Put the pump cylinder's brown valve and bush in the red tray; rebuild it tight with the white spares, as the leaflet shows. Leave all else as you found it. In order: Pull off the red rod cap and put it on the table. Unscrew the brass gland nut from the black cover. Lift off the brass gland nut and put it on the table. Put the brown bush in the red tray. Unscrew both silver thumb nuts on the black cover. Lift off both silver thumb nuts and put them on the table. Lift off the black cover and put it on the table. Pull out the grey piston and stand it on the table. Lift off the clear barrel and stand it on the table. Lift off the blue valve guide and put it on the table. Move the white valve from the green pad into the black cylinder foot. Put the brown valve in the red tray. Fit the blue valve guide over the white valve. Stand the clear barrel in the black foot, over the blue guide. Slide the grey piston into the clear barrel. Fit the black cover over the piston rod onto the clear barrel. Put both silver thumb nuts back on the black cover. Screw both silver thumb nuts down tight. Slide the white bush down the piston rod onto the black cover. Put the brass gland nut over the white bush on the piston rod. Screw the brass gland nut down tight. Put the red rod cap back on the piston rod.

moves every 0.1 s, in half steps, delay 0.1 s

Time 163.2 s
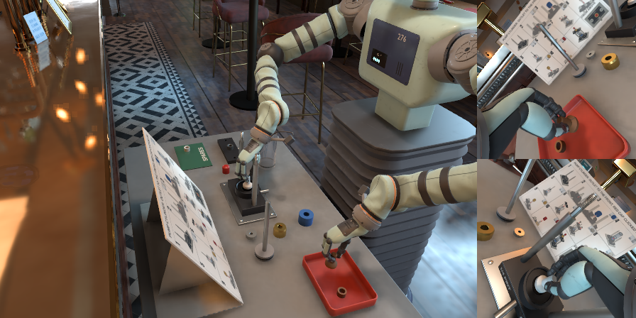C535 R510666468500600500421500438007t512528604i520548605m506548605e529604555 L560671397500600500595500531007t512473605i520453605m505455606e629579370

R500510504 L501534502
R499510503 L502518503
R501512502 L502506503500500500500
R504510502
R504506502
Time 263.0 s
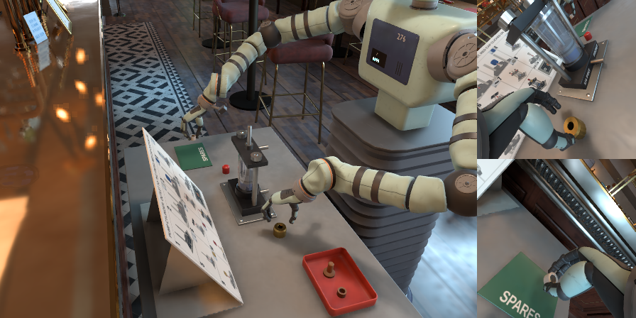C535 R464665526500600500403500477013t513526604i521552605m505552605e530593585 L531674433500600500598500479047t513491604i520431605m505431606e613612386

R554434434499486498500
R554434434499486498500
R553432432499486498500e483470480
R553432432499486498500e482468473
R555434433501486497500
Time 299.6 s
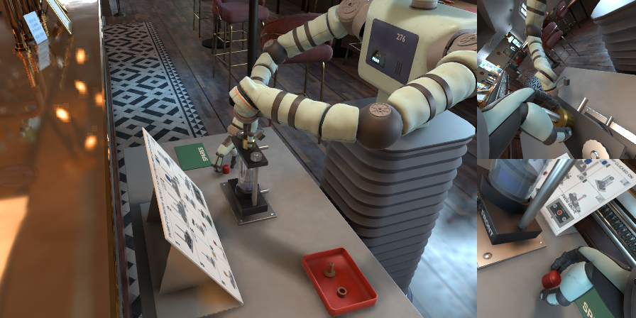C535 R492685504500600500421500439038t513514604i520564605m506565605e536608581 L510634467500600500496500400028t513481604i521440605m505440605e570588409

L503496501500604500500
L504496500497596499500
L504496500497560499500
hold
Lt499479494m500511497
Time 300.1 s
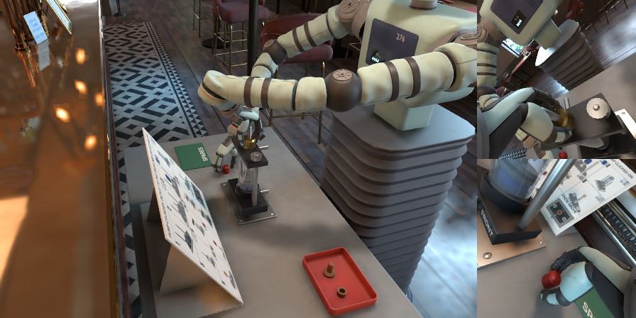C535 R492685505500600500421500439038t513514604i520564605m506565605e536608581 L509634468500600501422501438028t514481604i521440606m505441605e559582438

L505496497498500501500
Lt499484496i498509498m500508498
Lt501495499i499503499m500503499
L504496500500498500500t502501500i500499500m500500499
L504496500500496500500t501501500i500499500m500499499
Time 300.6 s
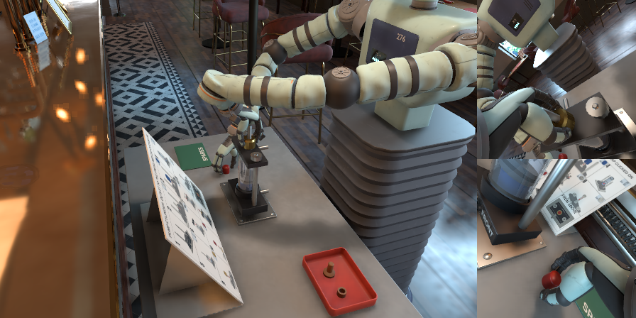C535 R493685504500600500421500439038t513514604i520564605m506565605e536608581 L510634468500600500421500439029t513481604i521440606m505440606e559582438

L504498500500488500500t501502500i500498500m500499500
L505498497498452501500t500502500i500498500m500498500e515526435
L505496497500416500500t500505500i500495500m500495500
L506496494501400502500t500506500i500494500m500494500
L504498495501396502500t499505500i499496500
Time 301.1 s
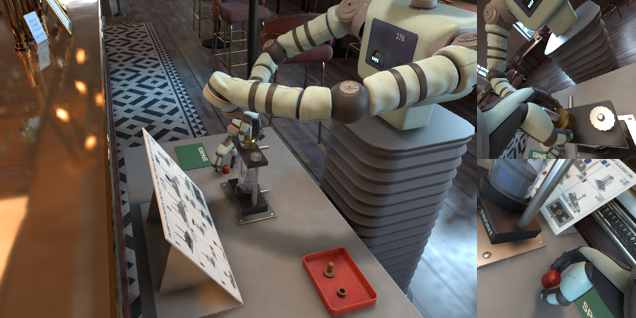C535 R492685505500600500421500439038t513514604i520564605m506565605e536608581 L509634468500600499447499415036t514485605i521436606m505437605e562586425

L503496498503394501500t499502500
L504496500503394501500
L503498501503396501500
L503498501503396501500
L504498502501396502500
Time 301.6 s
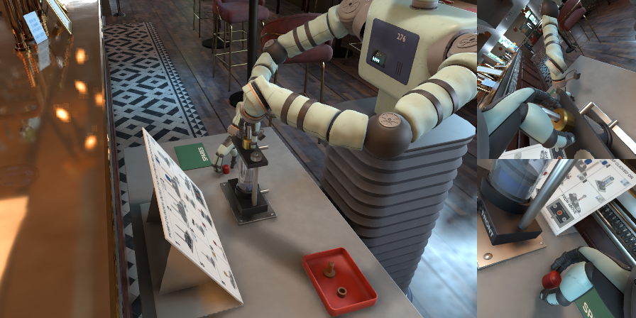C535 R493685504500600500421500439038t513514604i520564605m506565605e536608581 L510634467501600499543498410045t513490605i520432606m505433605e575590402

L504498502501396502500
L503496501501396502500
L503496501501396502500e478512534
L501496502499396503500
L501496502498394501500
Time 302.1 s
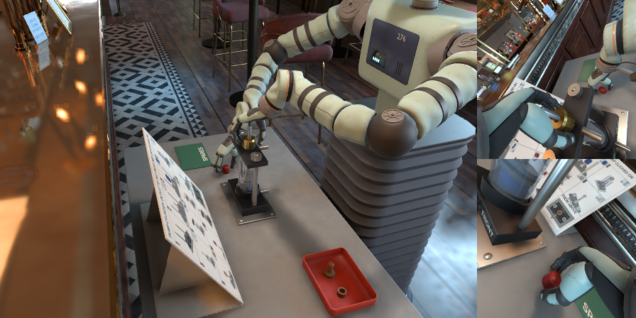C535 R493685504500600500421500439038t513514604i520564605m506565605e536608581 L510634467501600501599499486045t513490605i520432606m505433605e575589402

L503496501498394501500
L503496501497404502500
L501496502496440500500
L502496499
L503496498498496501500
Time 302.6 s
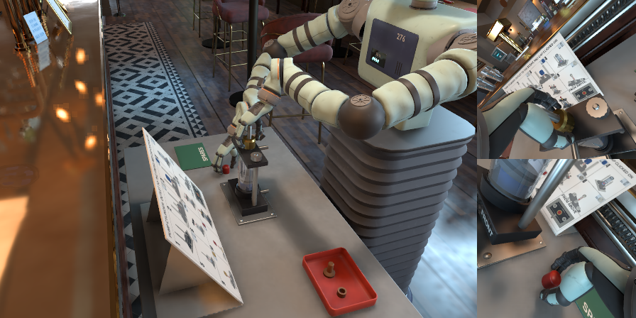C535 R492685505500600500421500439038t513514604i520564605m506565605e536608581 L510634468500600501575499566045t513490605i520432606m505433605e565588418

hold
hold
Lt500496500i500503500m500503500
Lt500494500i500505500m500505500
L502498499500502500500i500505500m500505500
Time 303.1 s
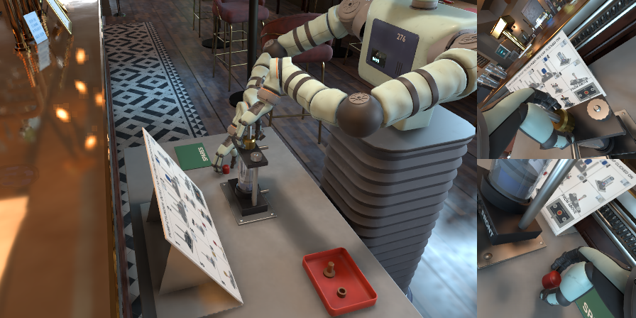C535 R493685504500600500421500439038t513514604i520564605m506565605e536608581 L510634468500600500574500567043t513489605i520433606m505433605e565588418

Lt500495500i500506500m500505500
Lt500496500i500506500m500505500
L503496498500502500500t500496500i500506500m500505500
Lt500497499i500503499m500502499
L504496500500502500500t500488497i499506498m500505498
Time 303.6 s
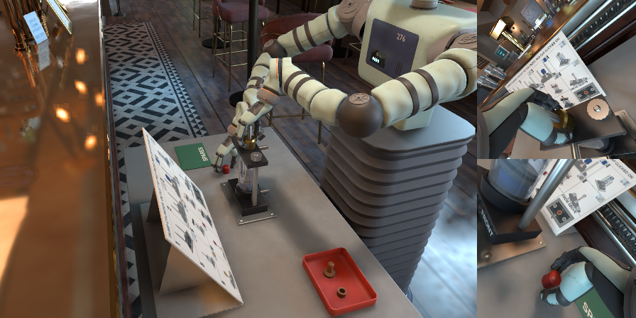C535 R492685504500600500421500439038t513514604i520564605m506565605e536608581 L510634467500600500575500566031t513484605i520440606m505440606e565588418

L504496500500502500500t501480495i499509498m500508497
L504496500500510500500t501478494i499511497m500510497
L503496498500546500500t501478494i499512497m500511497
L503496498500584500500i498513497
L503498498500602500500i498512497e540504430
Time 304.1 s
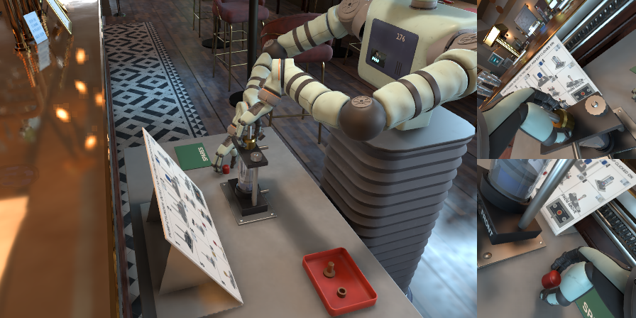C535 R492685505500600500421500439038t513514604i520564605m506565605e536608581 L510634468501600500585500553028t513481604i521441605m505440605e567589415

L503498498501606502500m499511496
L503498498503604501500
L503498498502604499500
L503496498500604500500
L503496498503604501500
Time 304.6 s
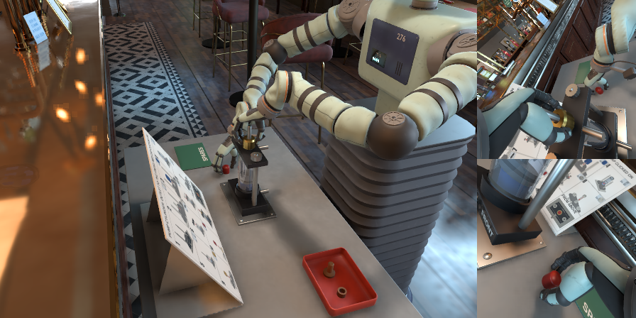C535 R492685504500600500421500439038t513514604i520564605m506565605e536608581 L510634468501600499591499459028t513481604i521441605m504441605e576589400

L503496498503604501500
L502496499502604499500
L502496499502604499500
L502496499502604499500
L502498499500604500500
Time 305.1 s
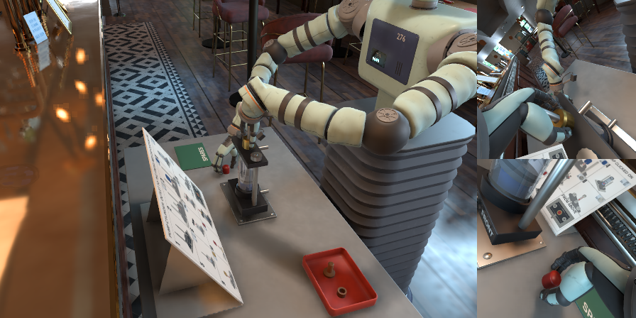C535 R493685504500600500421500439038t513514604i520564605m506565605e536608581 L510634468500600500516500401028t513481604i521441605m504441605e572589405

L503496501500606500500
L503496501500606500500
L503496501498598501500
L504496500498560501500
hold
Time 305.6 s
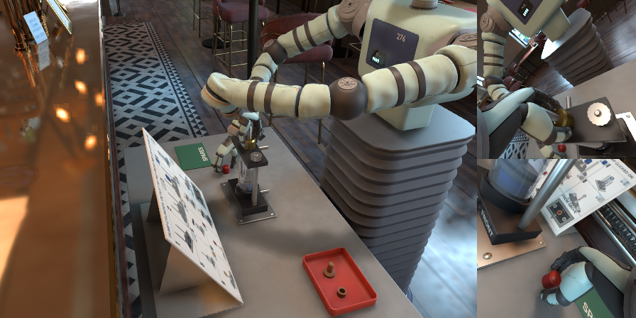C535 R492685504500600500421500439038t513514604i520564605m506565605e536608581 L510634468500600501427501432028t514481604i521440605m504441605e560583434

hold
hold
Lt499489498i499506499m501505499
Lt501500500i501500500m500501500
L504496500500498500500t500501500i500499500m500499500
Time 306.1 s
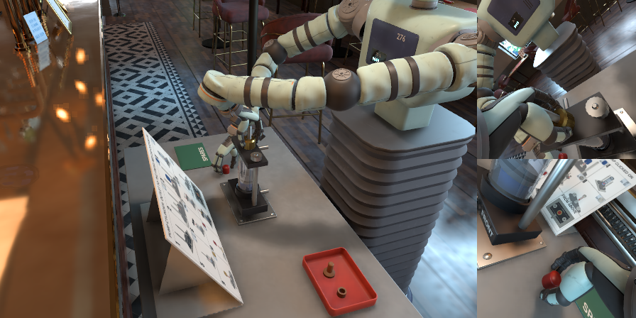C535 R492685504500600500421500439038t513514604i520564605m506565605e536608581 L510634468500600500421500438028t514481604i521440605m504441605e559582438

L503496498500488500500t500501500i500498500m500498500
L505498497500454500500t499501500i499498500m500498500
L505496497500418500500t500502500i500498500m500497500
L505496497500402500500t499507500i500494500m500494500
L505496497501398502500i500495500
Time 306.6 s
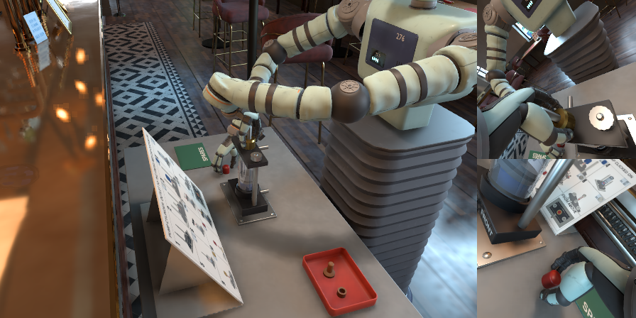C535 R492685505500600500421500439038t513514604i520564605m506565605e536608581 L509634468500600499447499416034t514485605i521437606m504438606e562586425

L503496498503398501500t499504500i499496500m501496500
L504496500503398501500t499501500e545502423
L503498501503398501500
L503498501504406502500t499499500
L504496502504444502500
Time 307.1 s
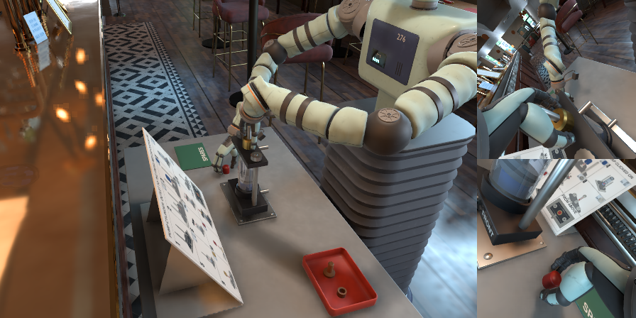C535 R493685504500600500421500439038t513514604i520564605m506565605e536608581 L510634467501600499540498408045t513490605i520432606m505432606e574588402

L503496501503482501500
hold
hold
L503496501
hold
